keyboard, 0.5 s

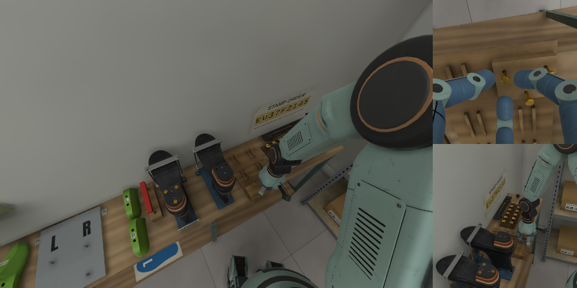R 208 670 273, 0 100 0, -98 1 20, 24, tips 0 -20 147, 17 9 147, -18 10 147. Base. Camera 1520, 0 80 60, 100 0 0

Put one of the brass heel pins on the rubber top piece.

> a2 f18 w4 k1 l4 x5 thumb 0 2 0 index -2 -1 0 middle 3 -1 0
